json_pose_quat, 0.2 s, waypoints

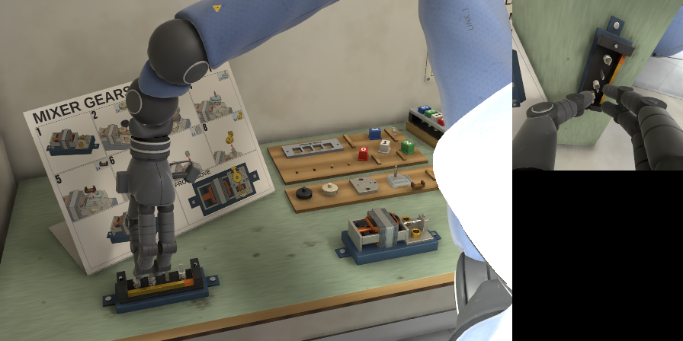R 612 -323 69, 7 25 -97, -73 67 12, 13, tips 0 -19 177, 15 17 179, -15 17 178. Base. Camera 184 333 662, 29 -82 -50, -95 -31 -5
{"arm": {"position": [0.612, -0.323, 0.069], "rotation": [0.082, -0.393, 0.910, 0.104], "gripper": 0.013, "thumb": [0.000, -0.019, 0.177], "index": [0.015, 0.017, 0.179], "middle": [-0.015, 0.017, 0.178]}, "base": [0.000, 0.000, 0.000]}

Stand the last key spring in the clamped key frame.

{"arm": {"position": [0.583, -0.380, 0.105], "rotation": [0.094, -0.270, 0.957, 0.058]}, "base": [0.000, 0.000, 0.001]}
